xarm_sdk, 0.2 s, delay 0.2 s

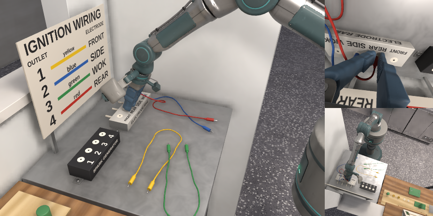R 787 102 913, 34 7 -94, -9 100 4, 10. Camera 221 803 1499, 42 -72 -55, -86 -52 1
arm.set_servo_cartesian([787.2, 102.0, 912.6, 177.6, 20.1, -175.6])
arm.set_gripper_position(90)

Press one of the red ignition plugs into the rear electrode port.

arm.set_servo_cartesian([786.4, 104.0, 913.1, 177.5, 20.0, -175.6])
arm.set_gripper_position(231)
